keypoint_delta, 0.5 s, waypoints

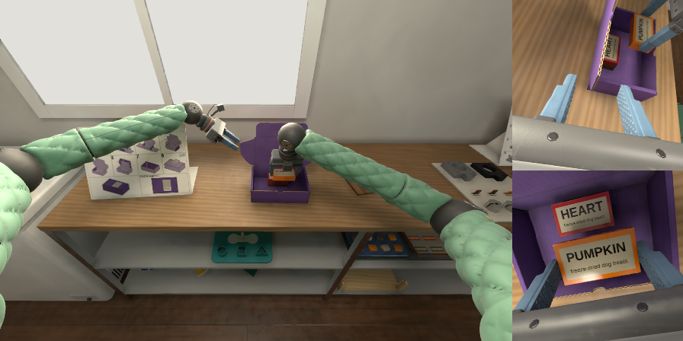R 113 541 615, 0 97 26, 100 1 -1, 89. L -86 468 719, 77 64 -4, -2 -4 -100, 50. Base. Head 0 40. Camera 1479, 0 65 76, 100 0 0

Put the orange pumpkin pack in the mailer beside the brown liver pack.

R484508500506500500497500499 L500500500500500500500500500 B500500500 E501500
